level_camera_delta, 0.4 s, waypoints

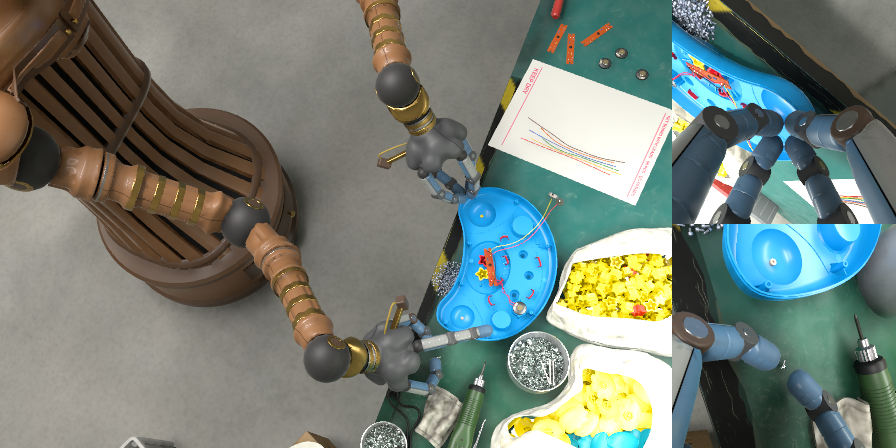R -13 1413 240, 65 74 14, 21 0 -98, 17, tips 0 -18 163, 146 0 158, 0 18 163, -146 0 158. L 62 1360 563, 42 79 -45, -67 60 43, 10, tips 0 15 179, 15 0 179, 0 -15 179, -15 0 179. Camera 2180, -14 93 34, 99 15 0

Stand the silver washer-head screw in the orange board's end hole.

R504513493501493500501t500500500i500500500m500500500r500500500 L500500500500500500499t500500500i500500500m500500500r499500500
